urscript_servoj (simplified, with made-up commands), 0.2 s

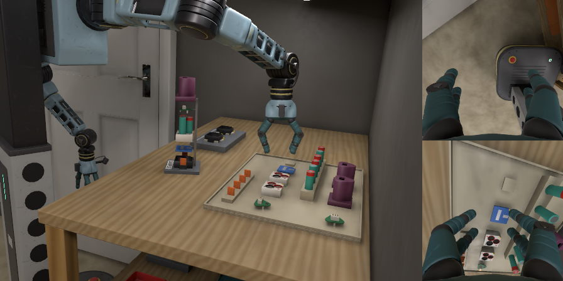R joints 87 81 -109 88 85 -69 56, 420 -521 933, -1 -9 -100, 67 -74 6, 53, tips 19 -35 131, 19 35 131, -19 35 131, -19 -35 131. L joints -9 38 -56 78 -161 43 -41, 182 248 588, 0 0 -100, 0 -100 0, 112, tips 19 66 131, 19 -66 131, -19 -66 131, -19 66 131. Torso joints 792. Base. Camera -372 -1151 1224, 63 73 -27, 77 -64 5
right: servoj([1.5156, 1.4214, -1.8999, 1.5287, 1.4858, -1.2031, 0.9765])
right: rq_move(133)
right: set_thumb([0.019, -0.035, 0.131])
right: set_index([0.019, 0.035, 0.131])
right: set_middle([-0.019, 0.035, 0.131])
right: set_ring([-0.019, -0.035, 0.131])
left: servoj([-0.1504, 0.6554, -0.9704, 1.3615, -2.8157, 0.7490, -0.7196])
left: rq_move(0)
left: set_thumb([0.019, 0.066, 0.131])
left: set_index([0.019, -0.066, 0.131])
left: set_middle([-0.019, -0.066, 0.131])
left: set_ring([-0.019, 0.066, 0.131])
set_torso([0.792])
set_base([0.000, 0.000, 0.0000])

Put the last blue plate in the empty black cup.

right: servoj([1.4368, 1.4185, -1.9046, 1.3447, 1.6584, -1.1090, 0.9634])
right: set_thumb([0.019, -0.034, 0.131])
left: servoj([-0.1494, 0.6551, -0.9706, 1.3606, -2.8145, 0.7494, -0.7207])
set_base([0.000, 0.000, 0.0005])
